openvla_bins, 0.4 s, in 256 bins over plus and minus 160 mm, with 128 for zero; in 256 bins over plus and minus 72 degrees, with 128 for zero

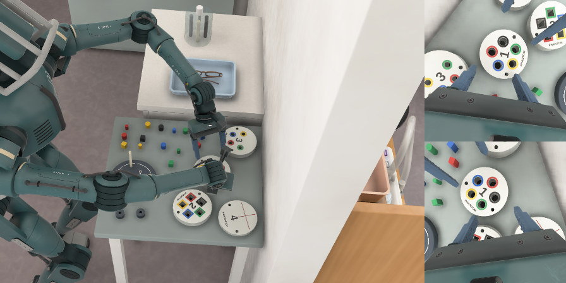R 9 130 1746, 2 20 98, 98 17 -5, 80. L -6 31 1818, 11 86 50, -92 28 -27, 80. Base. Camera 2347, 7 -59 -80

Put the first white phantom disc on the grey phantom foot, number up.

118 130 136 128 128 128 185 118 131 135 128 128 128 185 128 128 128
